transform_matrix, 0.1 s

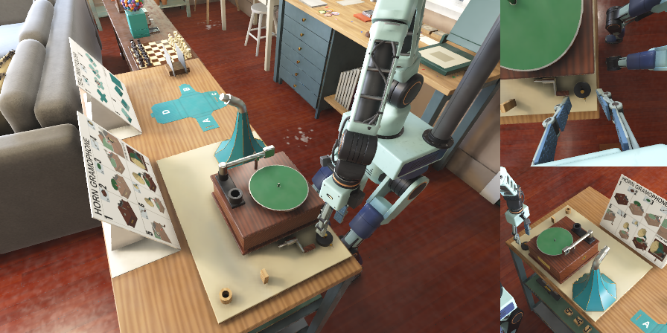R 359 199 102, -1 1 -100, -98 -20 1, 60. Base. Camera 767 506 794, -32 -62 -72, -90 44 1
matrix: 0.197 -0.980 -0.009 0.359 -0.980 -0.197 0.007 0.199 -0.008 0.007 -1.000 0.102; gripper: 0.060
base: 0.000 0.000 0.000

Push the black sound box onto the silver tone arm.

matrix: 0.188 -0.982 -0.009 0.360 -0.982 -0.188 0.007 0.199 -0.008 0.007 -1.000 0.095; gripper: 0.026
